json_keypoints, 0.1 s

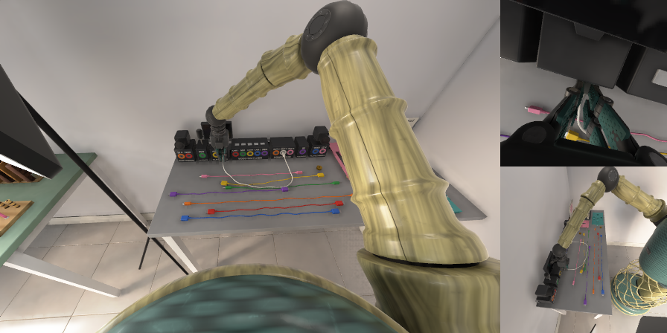R 796 105 63, 4 0 -100, 0 -100 0, 11. Base. Camera 131 -4 645, 71 -3 -71, -5 -100 0
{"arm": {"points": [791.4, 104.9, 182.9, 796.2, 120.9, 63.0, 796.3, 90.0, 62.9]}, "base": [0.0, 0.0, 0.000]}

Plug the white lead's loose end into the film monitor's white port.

{"arm": {"points": [790.6, 104.9, 182.6, 795.3, 125.9, 62.8, 795.5, 84.8, 62.7]}, "base": [-0.1, 0.0, 0.000]}
